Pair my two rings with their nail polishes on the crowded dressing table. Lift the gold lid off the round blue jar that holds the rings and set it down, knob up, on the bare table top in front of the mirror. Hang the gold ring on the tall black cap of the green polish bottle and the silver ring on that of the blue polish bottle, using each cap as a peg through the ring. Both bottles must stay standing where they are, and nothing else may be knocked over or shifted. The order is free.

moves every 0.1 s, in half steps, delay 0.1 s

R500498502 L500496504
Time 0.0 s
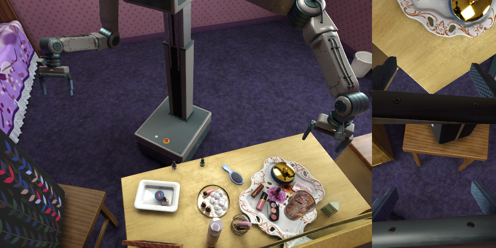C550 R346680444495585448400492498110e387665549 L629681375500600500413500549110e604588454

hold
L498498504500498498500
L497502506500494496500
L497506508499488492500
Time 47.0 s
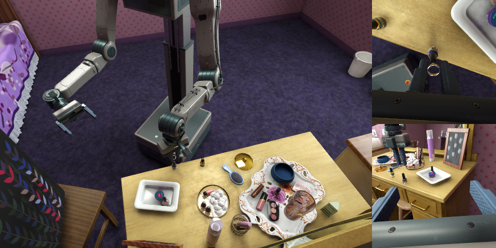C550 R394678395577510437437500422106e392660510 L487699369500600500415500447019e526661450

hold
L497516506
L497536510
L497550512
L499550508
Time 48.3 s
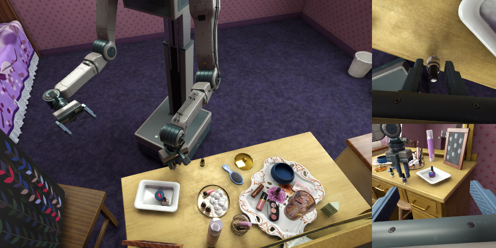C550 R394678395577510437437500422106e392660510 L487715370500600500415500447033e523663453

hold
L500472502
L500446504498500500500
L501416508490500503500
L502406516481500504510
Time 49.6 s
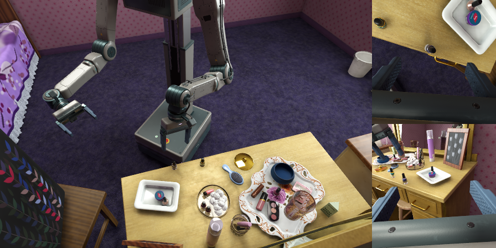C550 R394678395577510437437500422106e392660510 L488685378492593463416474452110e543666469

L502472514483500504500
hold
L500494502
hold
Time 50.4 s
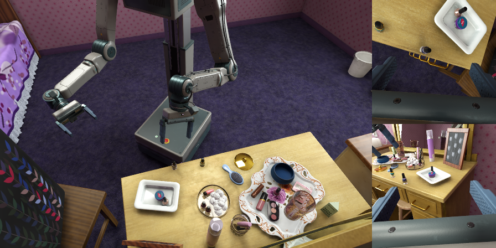C550 R394678395577510437437500422106e392660510 L489681380490588454417467455110e546666472

hold
hold
hold
hold
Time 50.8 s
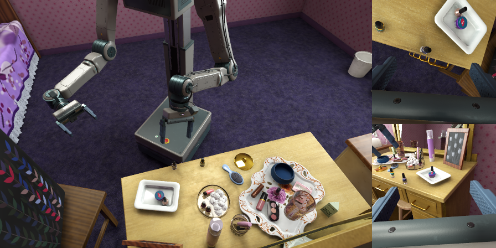C550 R394678395577510437437500422106e392660510 L489681380490588454417467455110e546666472

hold
hold
hold
hold
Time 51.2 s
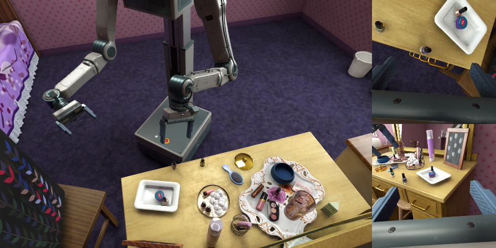C550 R394678395577510437437500422106e392660510 L489681380490588454417467455110e546666472

done
